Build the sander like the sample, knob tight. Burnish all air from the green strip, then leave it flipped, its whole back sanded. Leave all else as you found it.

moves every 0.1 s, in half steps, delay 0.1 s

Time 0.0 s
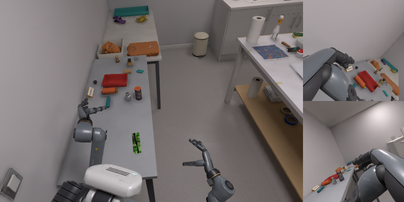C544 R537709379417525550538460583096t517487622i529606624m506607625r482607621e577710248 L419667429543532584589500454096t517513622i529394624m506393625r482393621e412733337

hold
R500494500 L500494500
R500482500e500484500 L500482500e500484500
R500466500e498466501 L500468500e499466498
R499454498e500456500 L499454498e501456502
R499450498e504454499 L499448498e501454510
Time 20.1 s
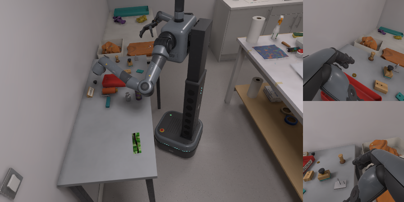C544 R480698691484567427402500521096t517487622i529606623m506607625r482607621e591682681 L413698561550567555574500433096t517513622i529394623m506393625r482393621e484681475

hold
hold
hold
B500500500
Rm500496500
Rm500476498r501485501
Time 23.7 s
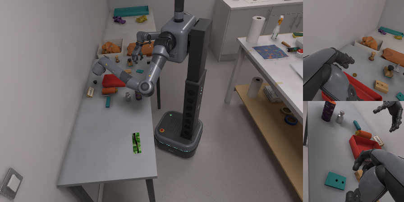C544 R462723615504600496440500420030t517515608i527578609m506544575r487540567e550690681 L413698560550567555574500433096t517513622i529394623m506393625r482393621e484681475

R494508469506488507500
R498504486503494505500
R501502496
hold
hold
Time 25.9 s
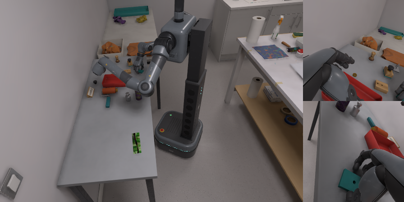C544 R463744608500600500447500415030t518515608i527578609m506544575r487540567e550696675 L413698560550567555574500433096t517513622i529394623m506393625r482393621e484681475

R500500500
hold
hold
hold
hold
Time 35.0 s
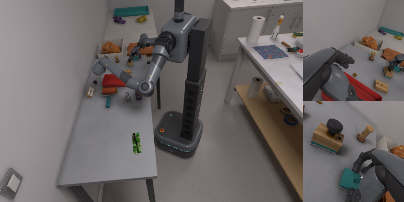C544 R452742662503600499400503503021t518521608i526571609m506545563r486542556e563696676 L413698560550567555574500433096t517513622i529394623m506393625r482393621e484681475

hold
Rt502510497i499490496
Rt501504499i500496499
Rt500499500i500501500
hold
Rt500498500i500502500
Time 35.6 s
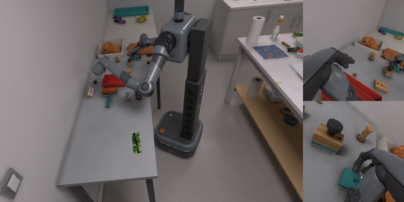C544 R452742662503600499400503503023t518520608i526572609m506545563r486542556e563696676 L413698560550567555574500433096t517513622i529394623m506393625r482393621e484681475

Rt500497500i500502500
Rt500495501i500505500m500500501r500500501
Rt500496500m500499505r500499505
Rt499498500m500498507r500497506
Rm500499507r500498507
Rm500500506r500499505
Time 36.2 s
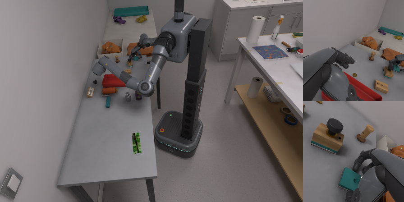C544 R452742662503600499400503503029t518515608i527578609m506544569r487540561e563696676 L413698560550567555574500433096t517513622i529394623m506393625r482393621e484681475

Ri500499500m500500504r500500504
Rm500500503
hold
hold
R502486499i500501500
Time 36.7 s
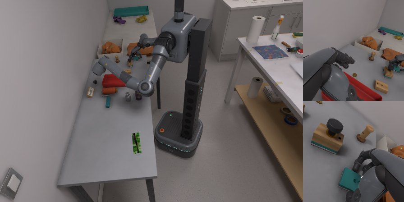C544 R452742662503600499400503503029t517515608i527577609m506544574r487540566e563696676 L413698560550567555574500433096t517513622i529394623m506393625r482393621e484681475

R502472501
R501454502
R499440498
R495436489499492498500
R492442477499482498500
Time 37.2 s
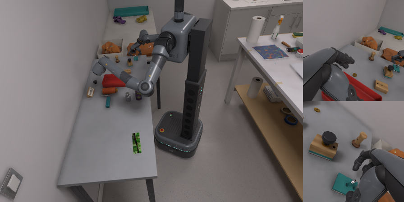C544 R452730661504600499400504500029t517515608i527578609m506544575r487540566e562693679 L413698560550567555574500433096t517513622i529394623m506393625r482393621e484681475

R487454466500472500500
R485468458501464502500
R486476456501462502500
R486480454500462500500
R484486455498460501500
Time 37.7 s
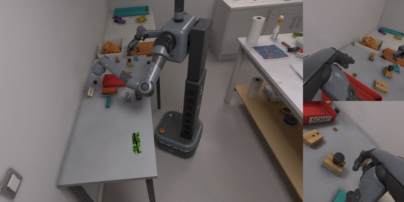C544 R449721652503600501404503473029t517515608i527578609m506544575r487540566e556690682 L413698560550567555574500433096t517513622i529394623m506393625r482393621e484681475

R484490455498462501500
R484494455500462500500
R486498454500462500500
R486500456498462501500
R486500454498462501500
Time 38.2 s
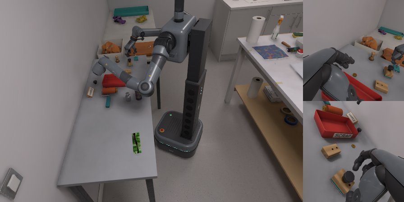C544 R444719639503600501420503440029t517515608i527578609m506544575r487540566e545687683 L413698560550567555574500433096t517513622i529394623m506393625r482393621e484681475

R484498455499462502500
R484500455501462502500
R486500454500462500500
R486500456498462501500
R485500457498462501500
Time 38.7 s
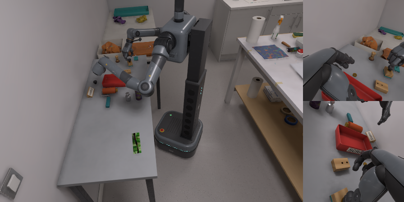C544 R440719626501600501449502414029t517515608i527578609m506544575r487540566e531684680 L413698560550567555574500433096t517513622i529394623m506393625r482393621e484681475

R484504455500462500500
R486508454500462500500
R486510454500462500500
R486514454498462501500
R485516457499464502500
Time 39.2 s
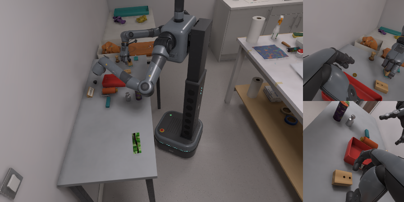C544 R436721615501600501479501402029t517515608i527578609m506544575r487540566e520681674 L413698560550567555574500433096t517513622i529394623m506393625r482393621e484681475

R487518458501466502500
R488516462500470500500
R491512473500476500500
R494506485500486500500
R498502494500494500500
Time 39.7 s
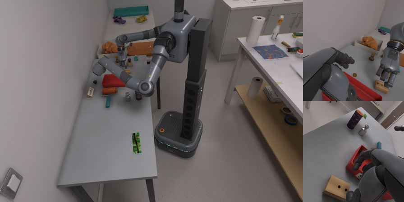C544 R433725606500600501506501400029t517515608i527578609m506544575r487540566e509679664 L413698560550567555574500433096t517513622i529394623m506393625r482393621e484681475

hold
R502500499
hold
R500502500
R502508501
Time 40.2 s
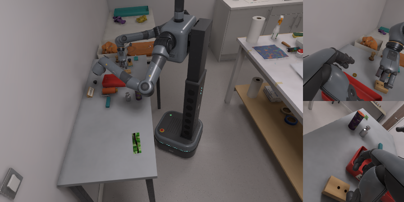C544 R433726605500600501508501400029t517515608i527578609m506544575r487540566e508679663 L413698560550567555574500433096t517513622i529394623m506393625r482393621e484681475

R507518502498502501500
R512532505498504501500
R514546507498504501500
R510550506
R505546503
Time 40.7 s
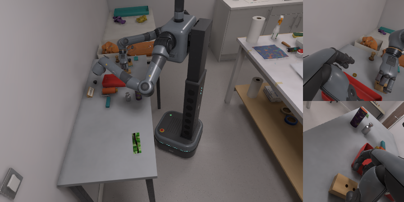C544 R435734606500600500506500400029t517515608i527578609m506544575r487540566e511682664 L413698560550567555574500433096t517513622i529394623m506393625r482393621e484681475

R502534499
R502524499
R500512500
hold
hold
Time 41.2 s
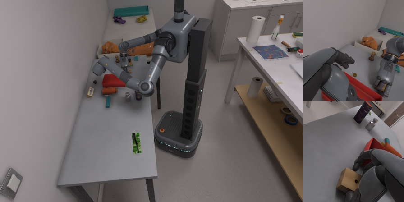C544 R436741606500600500506500400029t517515608i527578609m506544575r487540566e512684662 L413698560550567555574500433096t517513622i529394623m506393625r482393621e484681475

hold
Rt500505500i500496500
hold
Ri499495500
Rt500503500i499495500
Rt500503500i499495500
Rt500500499i500498499
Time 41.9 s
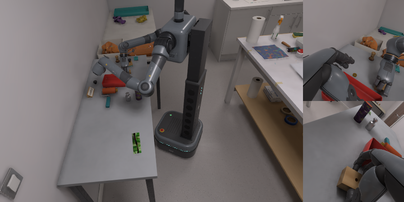C544 R435741606500600500506500400022t517519608i526573609m506544575r487540566e512684662 L413698560550567555574500433096t517513622i529394623m506393625r482393621e484681475

Rt501505498i500494497m500500498r500501498
Rt501510497i499490495m500500497r500500497
Rt501512497i499489496
Rt501513497i499488496m500500497r500500497
Rm500500497r500500497
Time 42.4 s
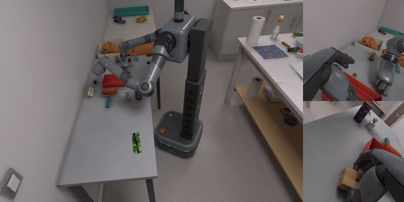C544 R435741606500600500506500400020t516521607i526571608m506544572r487540564e512684662 L413698560550567555574500433096t517513622i529394623m506393625r482393621e484681475

Rm500500497
Rt503512497m500500497r500500497
R502492499
R502480499m500500497r500501497
R502464508500506500500
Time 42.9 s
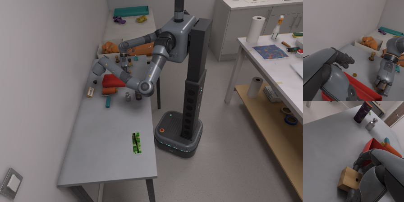C544 R436740606500600500506500400020t516521607i526571609m506544568r487540560e512684662 L413698560550567555574500433096t517513622i529394623m506393625r482393621e484681475

R505444519500516500500m500500497r500501498
R509434533500524500500
R511432543500532500500
R515438548500536500500m500501499r500501499
R515448550500536500500
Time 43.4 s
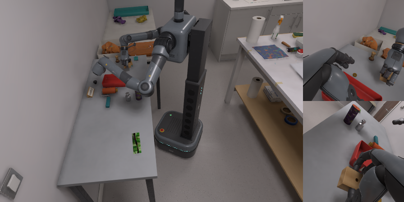C544 R437726612500600500489500401020t516521608i526571609m506544564r487542557e518683671 L413698560550567555574500433096t517513622i529394623m506393625r482393621e484681475

R513460548498536499500
R513472548498538499500
R513484548500538500500
R513492548500536500500
R513496548500536500500
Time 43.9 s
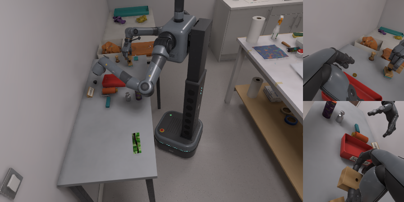C544 R441716627499600500452499412020t516521608i526571609m506545564r486542556e533683681 L413698560550567555574500433096t517513622i529394623m506393625r482393621e484681475

R513498548500536500500
R513500548500536500500
R513500548500538500500
R515500548500538500500
R513500548500536500500
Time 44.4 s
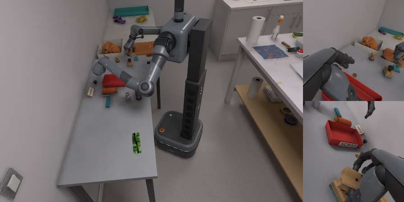C544 R444715639499600499427499431020t516521608i526571609m506545564r486542556e543685684 L413698560550567555574500433096t517513622i529394623m506393625r482393621e484681475

R513500548499536498500
R513500548501536498500
R514496546502536499500
R513494548500538500500
R515494548500538500500
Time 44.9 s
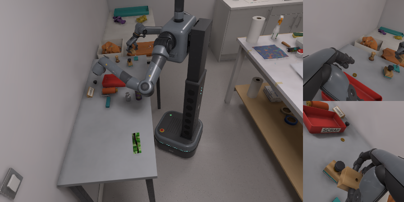C544 R448715652500600500408500460020t516521608i526571609m506545564r486542556e553686686 L413698560550567555574500433096t517513622i529394623m506393625r482393621e484681475

R515492548500536500500
R512490546500534500500
R509490543500532500500
R509494533502526499500
R506494523502518499500
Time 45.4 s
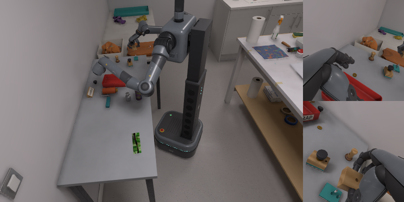C544 R451713664500600499400500492020t516521608i526571609m506545564r486542556e561686685 L413698560550567555574500433096t517513622i529394623m506393625r482393621e484681475

R503498512500510500500
hold
hold
hold
R501506496502500499500
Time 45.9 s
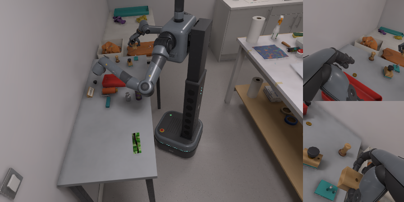C544 R452712667500600500400500501020t516521608i526571609m506545564r486542556e562687685 L413698560550567555574500433096t517513622i529394623m506393625r482393621e484681475

R502514491502502499500
R504530482502506501500
R504542476504508501500
R506548474504508501500
R504548476504508501500
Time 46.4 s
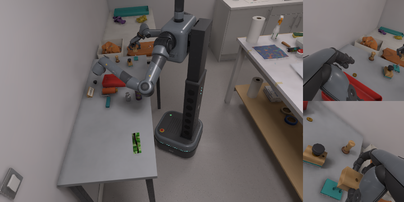C544 R452720664499600503400499506020t516521608i526571609m506545564r486542556e563690683 L413698560550567555574500433096t517513622i529394623m506393625r482393621e484681475

R503538487
R501526496
hold
hold
hold
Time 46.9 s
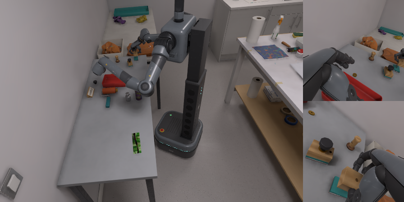C544 R453727661499600504400499508020t516521608i526571609m506545564r486542556e564693679 L413698560550567555574500433096t517513622i529394623m506393625r482393621e484681475

hold
R501502502500502500500
R499506502
R497508503
R495508503
R496508501498502501500
R499510498
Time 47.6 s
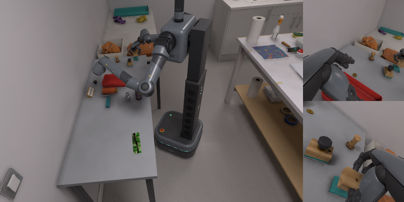C544 R452729662499600504400499509020t516521608i526571609m506545564r486542556e563694679 L413698560550567555574500433096t517513622i529394623m506393625r482393621e484681475

R504510499500500500500
R504510499
R502512499
R500512500
R500512500
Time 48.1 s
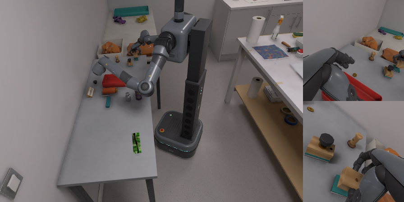C544 R452731662499600504400499510020t516521608i526571609m506545564r486542556e564695678 L413698560550567555574500433096t517513622i529394623m506393625r482393621e484681475

R500496500
Rt504512497i499487495
hold
hold
hold
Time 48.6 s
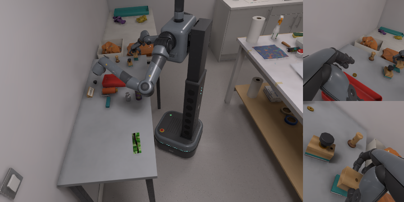C544 R452732662499600504400499510021t518521608i526571609m506545564r486542556e564695678 L413698560550567555574500433096t517513622i529394623m506393625r482393621e484681475

hold
hold
R501502502
R501504504
R499504502
R498504501
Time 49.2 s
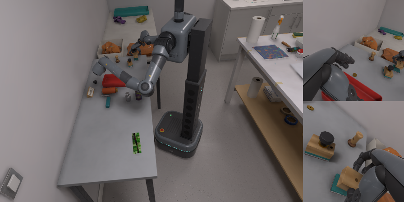C544 R452732662499600504400499510021t518521608i526571609m506545564r486542556e564695678 L413698560550567555574500433096t517513622i529394623m506393625r482393621e484681475

R497504497
R497504497
R499504496
R501504498
R503504497
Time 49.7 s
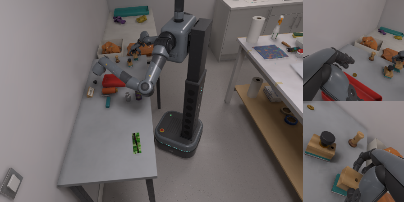C544 R452734661499600504400499510021t518521608i526571609m506545564r486542556e564695677 L413698560550567555574500433096t517513622i529394623m506393625r482393621e484681475

R503504497
R504504499
R502504501
R503504503
R503504503
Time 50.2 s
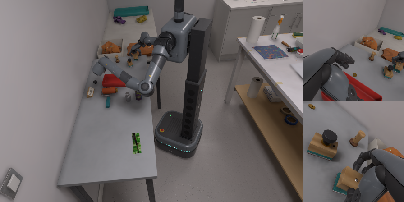C544 R453735661499600504400499510021t518521608i526571609m506545564r486542556e565695677 L413698560550567555574500433096t517513622i529394623m506393625r482393621e484681475

R501504504
R501506504
R499506504t501512496
hold
R498504501
hold
